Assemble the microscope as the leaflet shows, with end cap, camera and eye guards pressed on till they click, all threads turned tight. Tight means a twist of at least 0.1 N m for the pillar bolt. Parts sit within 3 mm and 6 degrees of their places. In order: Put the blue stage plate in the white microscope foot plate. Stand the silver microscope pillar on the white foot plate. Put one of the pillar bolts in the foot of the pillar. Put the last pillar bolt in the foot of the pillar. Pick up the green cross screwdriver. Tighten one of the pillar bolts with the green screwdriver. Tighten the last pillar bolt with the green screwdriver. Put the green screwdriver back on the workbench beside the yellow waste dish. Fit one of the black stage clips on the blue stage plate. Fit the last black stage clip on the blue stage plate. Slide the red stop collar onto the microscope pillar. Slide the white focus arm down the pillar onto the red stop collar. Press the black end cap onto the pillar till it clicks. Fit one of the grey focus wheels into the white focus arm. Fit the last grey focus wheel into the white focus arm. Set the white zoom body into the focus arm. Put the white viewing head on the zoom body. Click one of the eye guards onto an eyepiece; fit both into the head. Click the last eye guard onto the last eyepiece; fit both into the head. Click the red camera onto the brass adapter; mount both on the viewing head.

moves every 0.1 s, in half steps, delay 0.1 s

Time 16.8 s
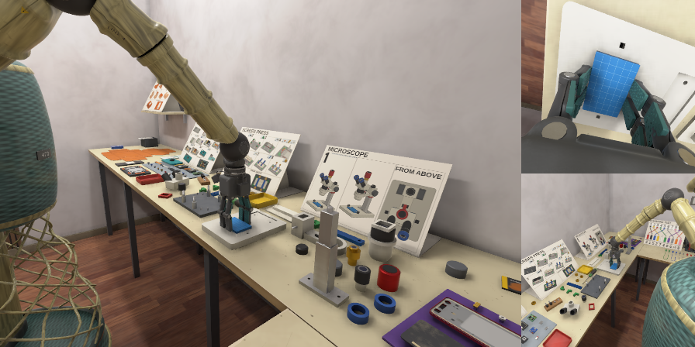C514 R484586447501600499575500567057e418446390

hold
hold
R500502500500502500510
R500500500
hold
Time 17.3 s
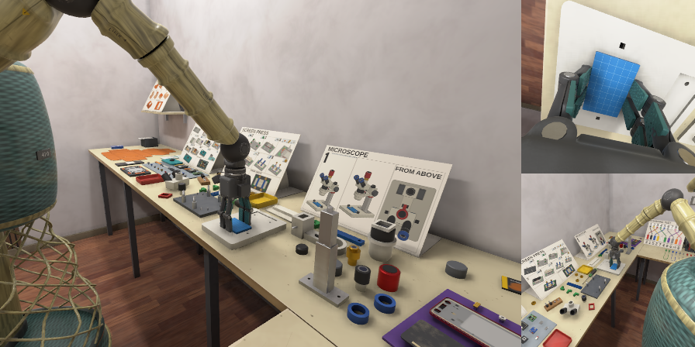C514 R484587447500600499575501566058e418446390

R500498500
hold
R500498500
hold
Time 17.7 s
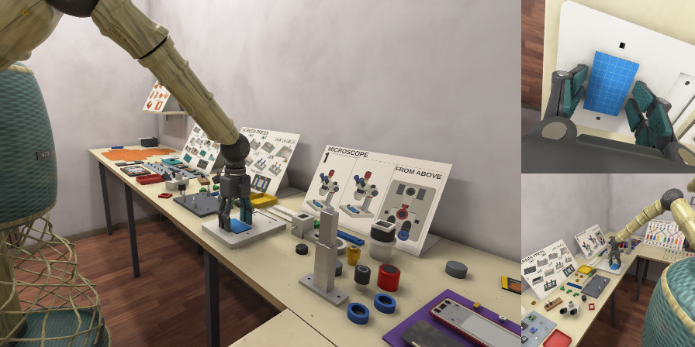C514 R484587447500600499575500566068e418446390

hold
R499482498e494492489
R500464490500500500476e489482481
R502456466e479474465
R503456440500506500500e476474451
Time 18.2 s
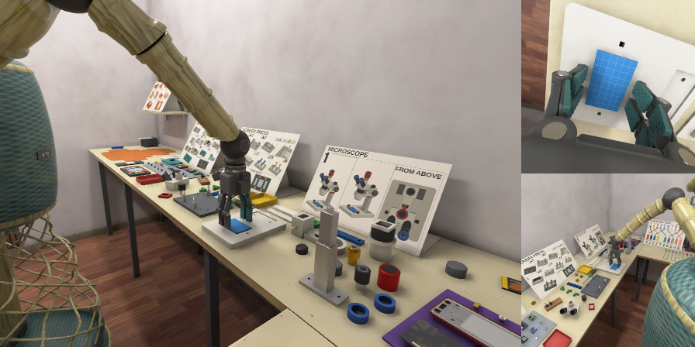C514 R484583446500600499575500566064e416444388

R507454412500520500500e469470438
R509450394500532500500e462466436
R511448387500542500500e459466438
R514446388500548500500e460468443
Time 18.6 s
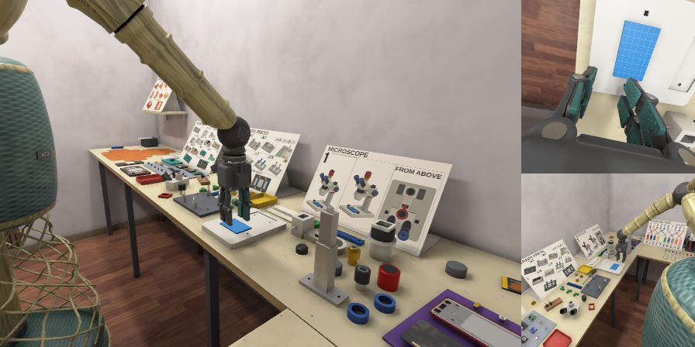C514 R485573428501600500583500556044e410437376

R514448388498552501500e460470450
R514450388498552501500e461472457
R512450389500552500500e463474460
R513448386500552500500e463476460
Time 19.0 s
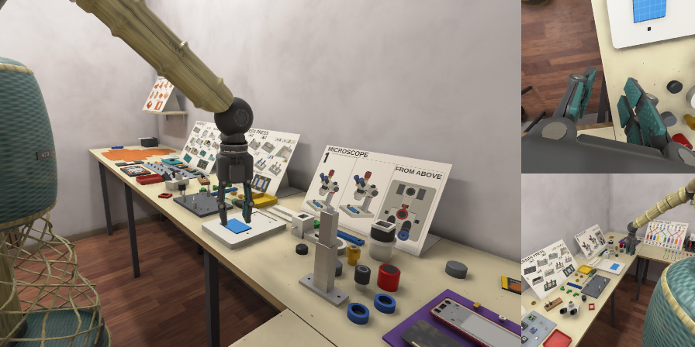C514 R488562404500600500598500521044e401431364

R511450387498548501500e464480462
R509452394498542501500e467484465
R508458420498530501500
R505464449497518500500
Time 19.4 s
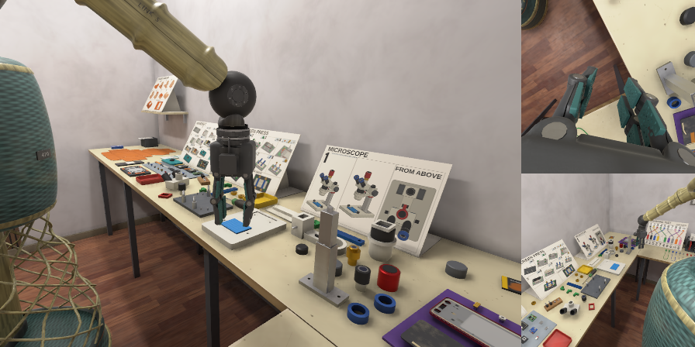C514 R490551380500600500599500485044e392427355

R502478476497508500500
R500490493
R499496498500500500500
R500498500
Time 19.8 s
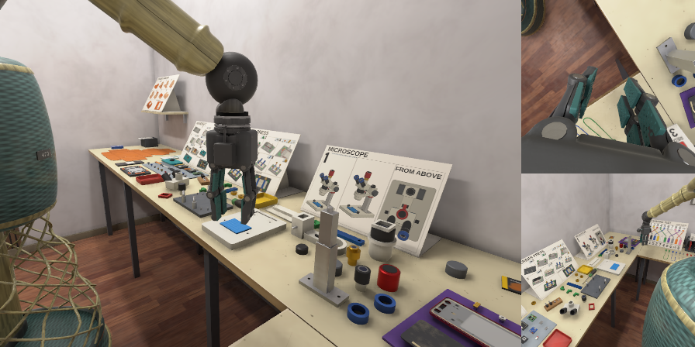C514 R490546372500600499597500477044e390425353

hold
hold
hold
hold
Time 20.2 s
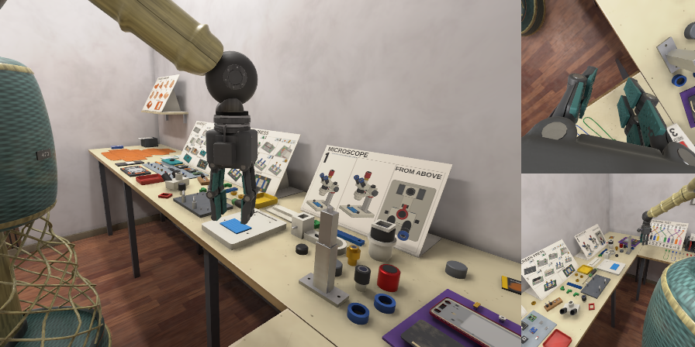C514 R490546372500600499597500477044e389425353

hold
R500500503
hold
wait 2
B500500504
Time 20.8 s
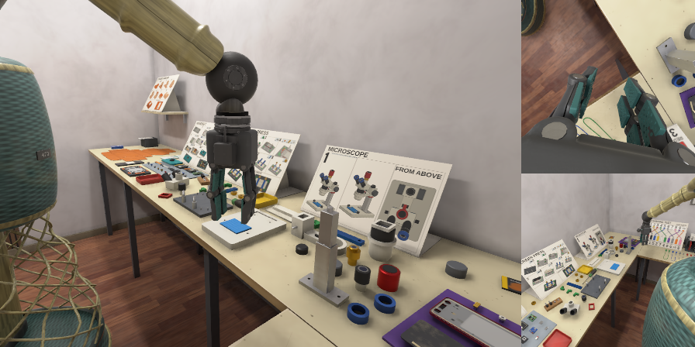C514 R490546372500600499597500477044e390425353

B500500516
R500498503 B500500533
R502498509 B500500549
B500500560
